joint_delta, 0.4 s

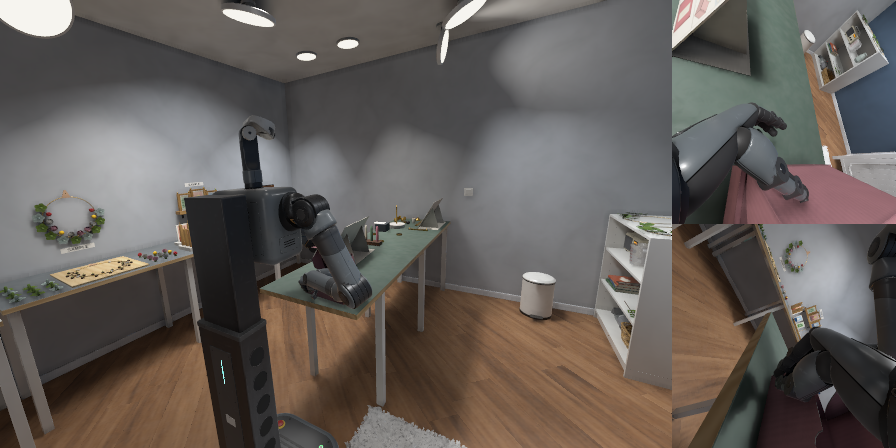R joints 2 32 -60 111 27 -18 -44, 393 95 44, 52 32 -79, -7 94 33, 0, tips 16 40 122, 24 52 125, 6 50 124, -13 52 121. L joints 59 54 -77 82 128 -31 41, 608 87 152, -32 -88 -36, -84 9 53, 90, tips 18 6 124, 29 -101 125, 6 -101 125, -17 -101 121. Torso joints 759. Base. Camera -640 -726 649, 83 52 -20, 52 -85 -4

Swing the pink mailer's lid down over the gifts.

R501500501499501500501500t500502500i500498499m500500500r500500500 L499492474498483462524504t497504499i500500500m500500500r500500500 B500500500
